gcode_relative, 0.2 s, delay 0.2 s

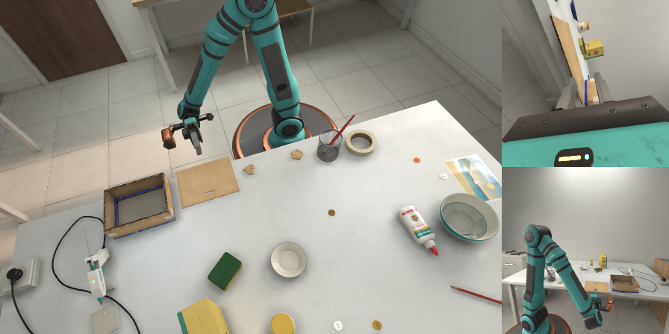R 301 -382 36, 97 23 0, 0 0 100, 33. Base. Camera 998 -122 890, -56 -5 -82, 5 99 -10

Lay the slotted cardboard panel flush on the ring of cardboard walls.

G91 G1 X21.6 Y5.9 Z-11.7
